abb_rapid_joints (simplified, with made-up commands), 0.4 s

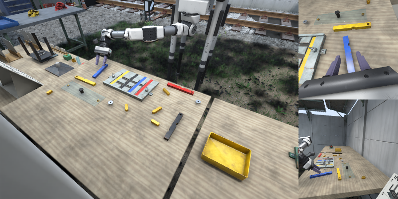R joints 17 96 103 75 124 92 -108, 755 -456 55, 69 17 -70, 24 -97 0, 48. Torso joints 624. Base. Camera 1380 357 615, -61 -38 -70, -52 85 0
MoveAbsJ [17.3,96.4,103.4,75.3,123.5,92.4,-108.2], v10, fine, tool0;
g_MoveTo 48.0;
Set_torso [624.1];
Set_base [0.0,0.0,0.0];

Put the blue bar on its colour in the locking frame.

MoveAbsJ [17.3,95.8,104.0,74.7,124.1,91.6,-108.2], v20, fine, tool0;
